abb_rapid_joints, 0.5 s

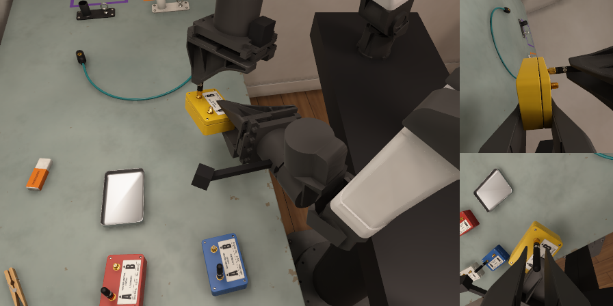R joints 32 12 92 61 83 -110, 413 -102 181, 15 23 -96, -57 -77 -27, 22. L joints 48 30 142 -74 73 -105, 382 -72 125, 42 -90 -15, -13 -22 97, 28. Camera 381 296 559, -2 -56 -83, -100 2 1
T_ROB_R: MoveAbsJ [32.4,12.1,92.0,61.5,83.5,-110.3], vmax, fine, tool0;
T_ROB_R: g_MoveTo 22.4;
T_ROB_L: MoveAbsJ [48.1,30.3,142.3,-73.8,73.1,-104.7], vmax, fine, tool0;
T_ROB_L: g_MoveTo 27.5;

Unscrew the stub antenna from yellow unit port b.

T_ROB_R: MoveAbsJ [32.3,11.9,92.0,61.3,83.5,-112.3], vmax, fine, tool0;
T_ROB_L: MoveAbsJ [48.1,30.3,142.3,-73.8,73.2,-104.6], vmax, fine, tool0;
T_ROB_L: g_MoveTo 17.5;
